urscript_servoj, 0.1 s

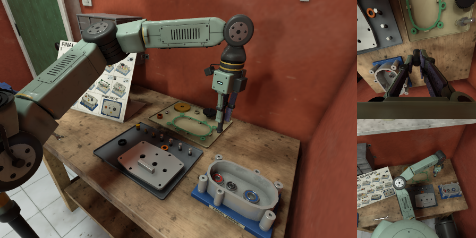R joints -46 113 85 86 67 96 -147, 766 -6 136, 0 0 -100, 97 25 0, 15. Torso joints 614. Base. Camera 410 -372 432, 40 74 -54, 89 -46 4
servoj([-0.7993, 1.9797, 1.4801, 1.4996, 1.1672, 1.6775, -2.5627])
rq_move(223)
set_torso([0.614])
set_base([0.000, 0.000, 0.0000])

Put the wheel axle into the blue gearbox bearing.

servoj([-0.7131, 1.9737, 1.4464, 1.5323, 1.1606, 1.7003, -2.3614])
rq_move(238)
set_base([0.000, 0.000, -0.0001])
